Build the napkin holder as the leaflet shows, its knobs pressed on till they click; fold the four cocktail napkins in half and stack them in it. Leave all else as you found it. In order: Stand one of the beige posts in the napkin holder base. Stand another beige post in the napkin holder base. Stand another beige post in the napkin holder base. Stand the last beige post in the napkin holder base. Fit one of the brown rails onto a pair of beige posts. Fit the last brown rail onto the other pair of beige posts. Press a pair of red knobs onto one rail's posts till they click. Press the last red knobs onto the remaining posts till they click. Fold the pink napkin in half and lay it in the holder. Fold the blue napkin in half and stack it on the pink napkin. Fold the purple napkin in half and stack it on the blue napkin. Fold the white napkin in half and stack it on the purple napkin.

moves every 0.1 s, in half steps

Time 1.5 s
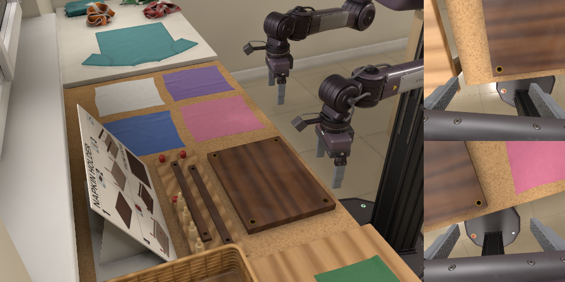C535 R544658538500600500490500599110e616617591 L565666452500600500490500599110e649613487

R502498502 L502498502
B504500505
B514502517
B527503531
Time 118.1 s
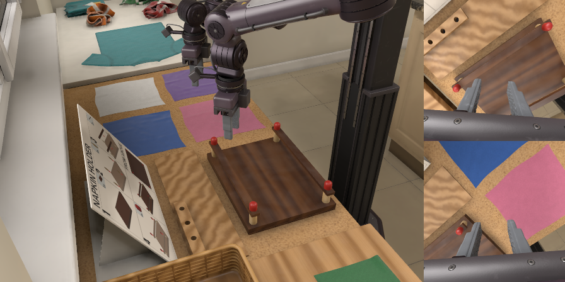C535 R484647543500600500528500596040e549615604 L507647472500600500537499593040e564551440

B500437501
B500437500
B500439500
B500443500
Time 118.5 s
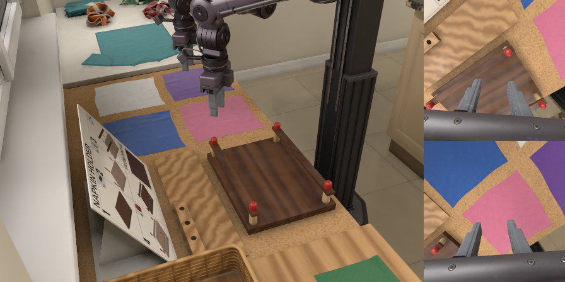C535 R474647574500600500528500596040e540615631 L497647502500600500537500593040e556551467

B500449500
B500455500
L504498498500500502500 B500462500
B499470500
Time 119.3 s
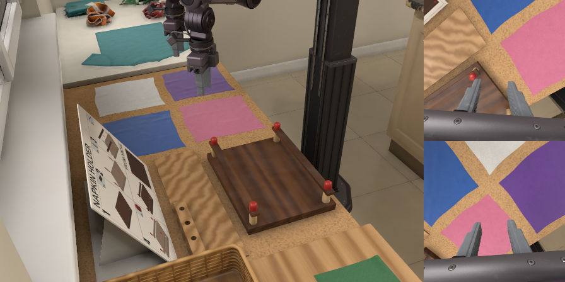C535 R465647600500600500528500596040e532615656 L489647528500600500537500593040e548551492

hold
hold
hold
hold
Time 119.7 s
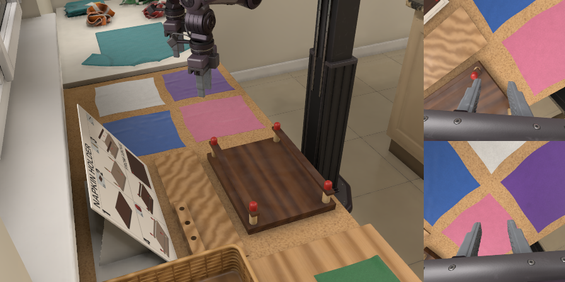C535 R466647598500600500528500596040e532615656 L489647527500600500536500593040e548551492

hold
hold
R502498500
hold
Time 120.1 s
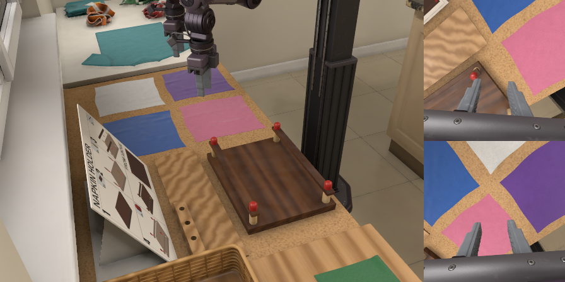C535 R466647599500600500528500596040e532615656 L489647527500600500537500593040e548551492

R504502502500502500500 L504502506500502500500
R508508504500508500500 L508506512500508500500
R514514506500514500500 L512516516500516500500
R522520505500520500500 L515524522500522500500
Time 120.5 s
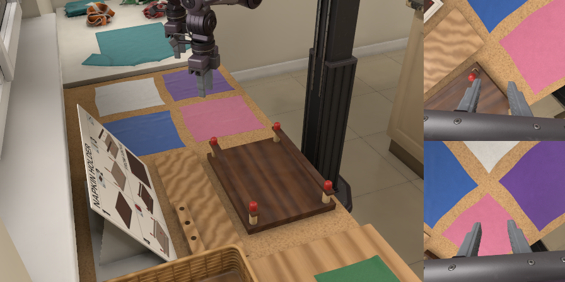C535 R467648599501600500532499595040e533615657 L490649529500600501541500591040e548551492

R528528505500526500503 L521532531500528500503
R532534505500532500500 L525540535500534500500
R534536505500536502500 L525542537498536502500
R534538505500536500500 L527542537498538502500
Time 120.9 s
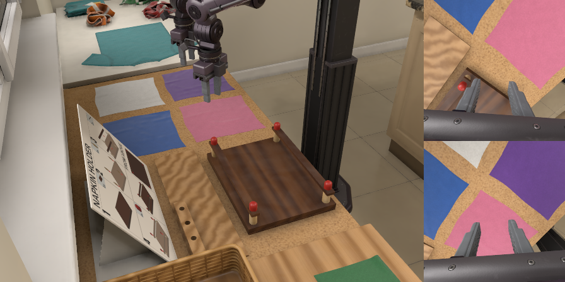C535 R474656599500600501555499583043e537616661 L495658536500600500563500577043e546555494

R534538505498534500500 L525542539500538500500
R534538505500534500500 L527544537500538500500
R534536505500536500500 L527542537500536500500e481518517
R534536505500536500500 L527542537500536500500e481516517
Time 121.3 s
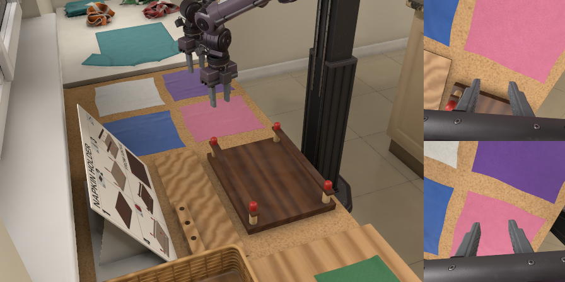C535 R481665600501600500576499565043e542617664 L501668544500600500583500556043e543560497

R534538505500534500503 L523540535500536502503e481518519
R534538505500534502500 L521536531500530500500
R534534503500532502500 L517528525500524500500
R530530503500528500500 L513518518500518502500
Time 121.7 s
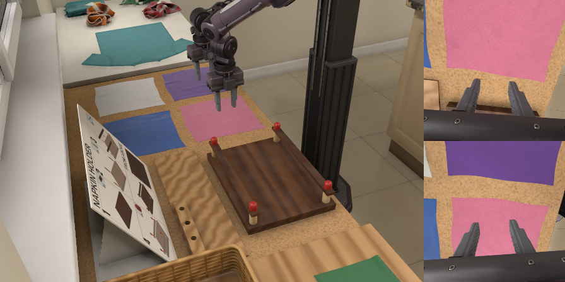C535 R488673600500600500590500543046e547617666 L505677550500600500594500534043e540563500

R524524503500524500500 L508510512500510500500
R516518502500518500500 L504504506500504500500
R510510502500510500500 L502500502
hold
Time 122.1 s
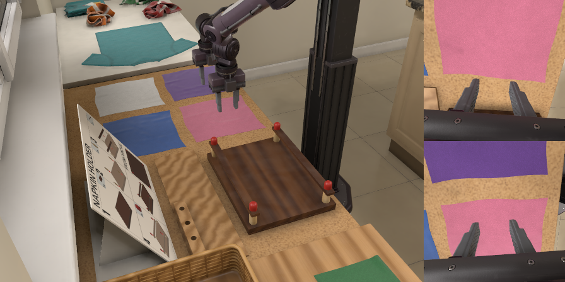C535 R492678601500600501595500530046e550617665 L506678552499600500596501530046e539564501

hold
hold
R502512502 L500510502
R502526502 L502526502
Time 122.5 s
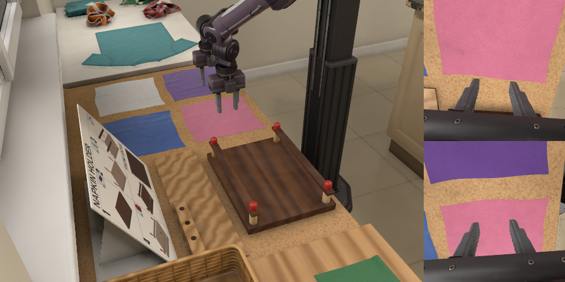C535 R492679601500600501595500530046e550617665 L506679551499600500595501530046e539565502

R502544502 L502544502
R500556502 L502556500
R502562502 L502560500
R502558504 L502558502
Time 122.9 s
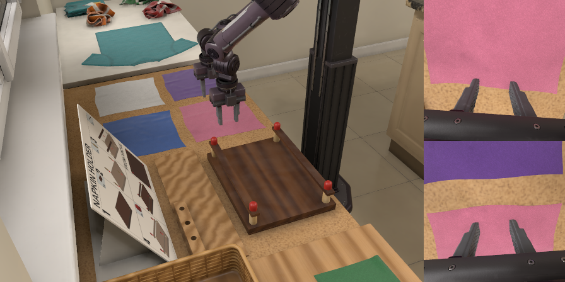C535 R492693601501600501595499530046e555617659 L506693551500600500595500530046e538572505

R502544504 L502544502e491522522
R500530502 L502528502
R500518502 L500518502
R502512502 L502512500
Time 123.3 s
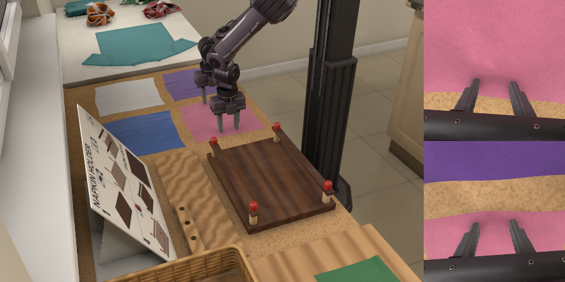C535 R492699601500600501595500530046e556616655 L506699551500600500596500530046e537576509

R502508502 L500506502
R502506502 L500504502
L502502502
R500500502
hold
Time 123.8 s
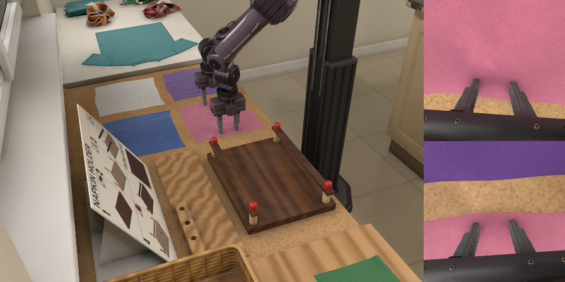C535 R492700601500600501595500530045e556616654 L506700551499600500596501530046e537576510

hold
R500500502500500500495 L502502502500500500494
R500502502
hold
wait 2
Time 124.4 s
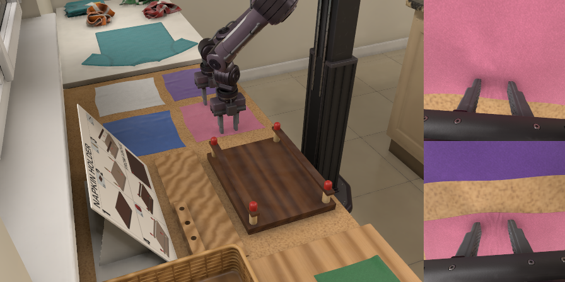C535 R492700601500600501595500530041e556616654 L506700551500600500596500530041e537576510

hold
R502502502500500500494 L500502500500500500495
hold
hold
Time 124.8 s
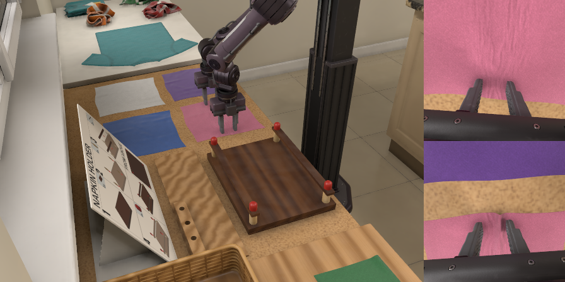C535 R492700601500600501595500530035e556616654 L506700551500600500596500529036e537576510

hold
R502502502500500500495 L500502502500500500494
hold
L502502502
hold
